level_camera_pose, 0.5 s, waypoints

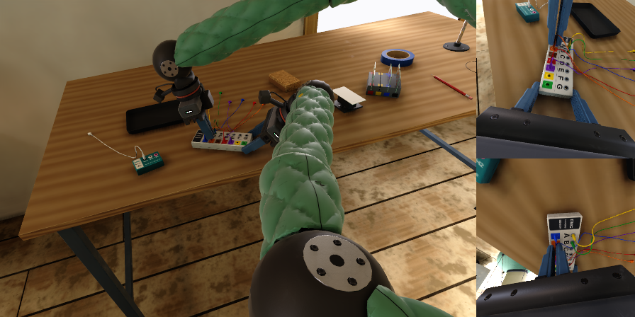R -112 453 631, 25 97 -1, 3 0 100, 4. L -5 484 627, -73 66 19, 25 0 97, 60. Camera 500, -5 65 75, 100 8 0
R472613408525597499503500600004 L499621407427566519525500597060

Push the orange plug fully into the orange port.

R472612408526597499504500600000 L498621407427566519525500597046
